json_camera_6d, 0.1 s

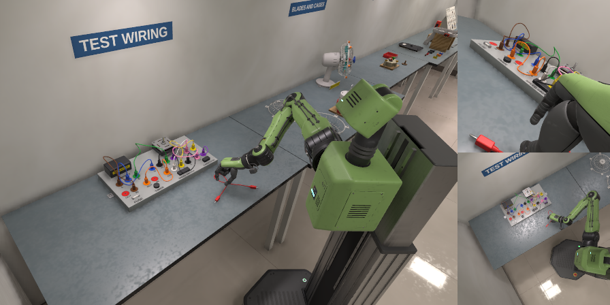R -28 120 1308, -34 79 51, -87 -47 14, 14, tips 15 26 124, 15 68 125, 6 43 74, -10 40 66. Base. Camera 957, 9 -79 -61
{"arm": {"position": [-0.028, 0.120, 1.308], "rotation": [-0.351, 0.396, -0.849, -0.871, -0.472, 0.140], "gripper": 0.014, "thumb": [0.015, 0.026, 0.124], "index": [0.015, 0.068, 0.125], "middle": [0.006, 0.043, 0.074], "ring": [-0.010, 0.040, 0.066]}, "base": [0.000, 0.000, 0.000]}

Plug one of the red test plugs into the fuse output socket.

{"arm": {"position": [-0.034, 0.121, 1.311], "rotation": [-0.351, 0.364, -0.862, -0.866, -0.477, 0.151], "gripper": 0.014, "thumb": [0.015, 0.026, 0.124], "index": [0.015, 0.067, 0.125], "middle": [0.007, 0.044, 0.074], "ring": [-0.010, 0.040, 0.066]}, "base": [0.000, 0.000, 0.000]}
